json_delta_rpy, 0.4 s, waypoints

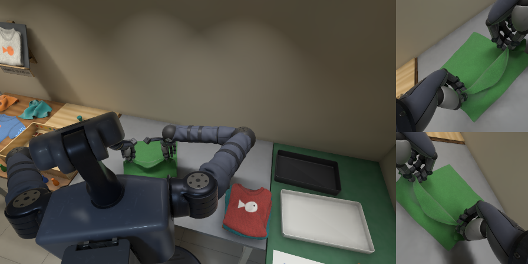R 477 -102 94, -28 2 -96, 94 21 -27, 0, tips 18 42 123, 22 59 127, 4 54 125, -13 49 122, -28 52 109. L 482 78 93, -28 0 -96, -92 27 27, 1, tips 17 -42 122, 21 -59 126, 4 -58 125, -13 -52 122, -28 -54 109. Base. Camera -252 -196 1020, 69 -7 -72, -11 -99 -2

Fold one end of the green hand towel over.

{"right": {"position": {"x": 27.5, "y": 0.8, "z": -26.9}, "rotation": {"roll": 0.5, "pitch": 6.1, "yaw": 0.1}, "thumb": {"thumb_x": -0.6, "thumb_y": 17.7, "thumb_z": -7.5}, "index": {"index_x": -1.7, "index_y": -15.9, "index_z": -6.0}, "middle": {"middle_x": 0.4, "middle_y": -3.6, "middle_z": -2.0}, "ring": {"ring_x": 0.0, "ring_y": -0.1, "ring_z": 0.0}, "little": {"little_x": 0.1, "little_y": 0.0, "little_z": 0.0}}, "left": {"position": {"x": 27.3, "y": -1.5, "z": -26.4}, "rotation": {"roll": 0.0, "pitch": 6.0, "yaw": -0.1}, "grip": 0.00, "thumb": {"thumb_x": 0.9, "thumb_y": -14.6, "thumb_z": -6.3}, "index": {"index_x": -0.1, "index_y": 12.4, "index_z": -4.1}, "middle": {"middle_x": 1.0, "middle_y": 5.9, "middle_z": -2.0}, "ring": {"ring_x": 0.0, "ring_y": 1.0, "ring_z": 0.0}, "little": {"little_x": 0.0, "little_y": 0.8, "little_z": 0.0}}}
